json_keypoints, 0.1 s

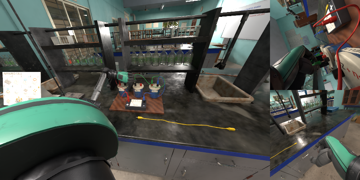R 429 -306 225, 20 68 -71, 96 -28 1, 16, tips 15 25 124, 15 69 126, 7 44 74, -10 40 66, -21 39 59. L 508 578 170, 93 -11 -35, 11 99 -3, 2, tips 15 -33 124, 16 -55 125, 7 -45 63, -10 -43 56, -22 -42 51. Base. Head 49 29. Camera 96 68 485, 53 66 -53, 75 -66 -6
{"right": {"points": [405.1, -387.8, 310.0, 411.8, -301.4, 225.1, 446.8, -311.4, 225.5], "thumb": [15.2, 24.8, 124.1], "index": [15.0, 68.7, 125.5], "middle": [6.6, 43.7, 73.9], "ring": [-10.2, 40.4, 65.9], "little": [-21.5, 39.2, 59.4]}, "left": {"points": [396.1, 591.1, 212.0, 508.8, 588.4, 169.4, 506.4, 566.7, 170.1], "thumb": [15.0, -33.3, 124.3], "index": [16.1, -55.2, 125.3], "middle": [6.6, -45.0, 63.1], "ring": [-9.8, -42.7, 56.2], "little": [-21.7, -41.6, 50.8]}, "base": [0.0, 0.0, 0.000], "head": [0.853, 0.507]}

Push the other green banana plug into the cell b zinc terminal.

{"right": {"points": [405.3, -387.8, 310.1, 412.1, -301.4, 225.1, 446.9, -311.4, 225.5], "thumb": [15.1, 24.8, 124.2], "index": [14.7, 68.5, 125.5], "middle": [6.5, 43.8, 74.1], "ring": [-10.2, 40.4, 66.5], "little": [-20.8, 39.5, 58.6]}, "left": {"points": [396.9, 590.6, 214.1, 509.6, 587.0, 171.7, 507.4, 567.1, 172.4], "thumb": [17.0, -42.8, 121.8], "index": [17.6, -45.8, 122.4], "middle": [6.5, -45.1, 63.5], "ring": [-10.0, -42.3, 56.2], "little": [-21.9, -41.5, 51.4]}, "base": [0.0, 0.0, -0.001]}
